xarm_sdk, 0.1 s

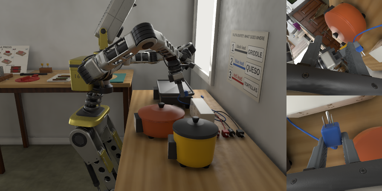R 454 -16 160, 28 4 -96, 14 -99 0, 27. L 412 144 244, -40 -74 -54, 84 -6 -54, 44. Base. Camera 437 -1199 504, -15 95 -29, 99 15 -1
right.set_servo_cartesian([454.4, -15.9, 159.9, -179.7, -16.4, 7.9])
right.set_gripper_position(206)
left.set_servo_cartesian([411.6, 144.1, 244.4, -134.8, 40.1, 118.9])
left.set_gripper_position(337)
base.move(0.0, 0.0, 0.0)

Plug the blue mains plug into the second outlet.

right.set_servo_cartesian([460.0, -15.1, 149.0, -180.0, -12.0, 8.0])
right.set_gripper_position(6)
left.set_servo_cartesian([411.6, 144.0, 244.5, -134.8, 40.1, 118.9])
base.move(-0.1, 0.0, 0.0)
